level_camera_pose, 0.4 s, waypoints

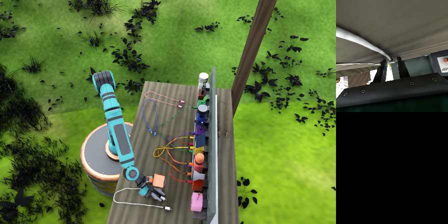R -21 1361 488, 74 54 -39, 46 0 89, 28. Base. Camera 2198, 1 77 64, 100 -2 0
R495840372574554461546500589028 B500500500

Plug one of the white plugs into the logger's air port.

R495839372574554461546500589000
